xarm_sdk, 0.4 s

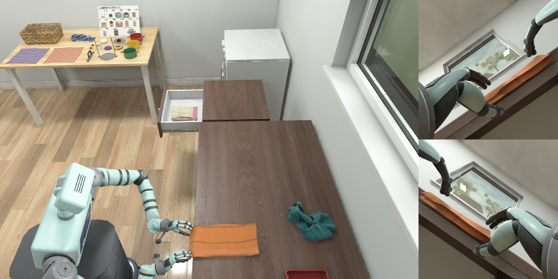R 593 -81 790, 93 21 -31, 32 -2 95, 53, tips 13 6 104, 18 72 105, 3 72 105. L 599 52 790, 90 -30 -31, -32 2 -95, 54, tips 12 -6 105, 18 -73 106, 3 -73 105. Base. Camera 706 -715 2169, 1 72 -70, 100 -5 -3
right.set_servo_cartesian([592.8, -81.0, 789.9, 107.9, -4.7, 101.3])
right.set_gripper_position(562)
right.move_thumb(12.9, 6.4, 104.4)
right.move_index(17.5, 72.5, 105.2)
right.move_middle(3.2, 72.1, 104.8)
left.set_servo_cartesian([598.6, 52.2, 789.6, -107.9, -4.6, -107.2])
left.set_gripper_position(574)
left.move_thumb(12.4, -5.6, 104.6)
left.move_index(17.6, -72.5, 105.6)
left.move_middle(3.2, -72.8, 105.3)
base.move(0.0, 0.0, 0.0)

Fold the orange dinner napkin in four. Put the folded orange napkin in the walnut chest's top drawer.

right.set_servo_cartesian([614.4, -82.2, 789.3, 107.3, -4.8, 101.5])
right.set_gripper_position(564)
right.move_thumb(13.0, 6.2, 104.4)
right.move_index(17.5, 72.7, 105.2)
right.move_middle(3.2, 72.3, 104.9)
left.set_servo_cartesian([620.7, 51.2, 789.9, -107.6, -4.4, -107.4])
left.move_thumb(12.4, -5.5, 104.6)
left.move_index(17.6, -72.7, 105.6)
left.move_middle(3.2, -73.0, 105.3)
base.move(0.1, -0.2, 0.0)
